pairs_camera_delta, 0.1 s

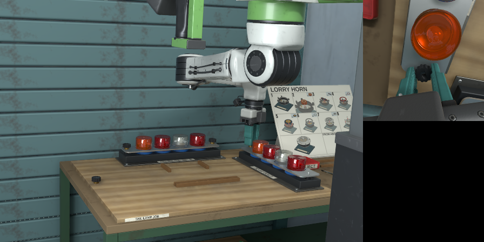R 256 74 1870, -5 98 19, -67 11 -73, 26. Base. Camera 511, 5 -98 -20

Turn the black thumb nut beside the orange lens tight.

position x=+0 y=+0 z=+0 rotation rx=-1.3 ry=+27.7 rz=+5.6 grip=-11 | base forward=+0 left=+0 turn_left=+0.0
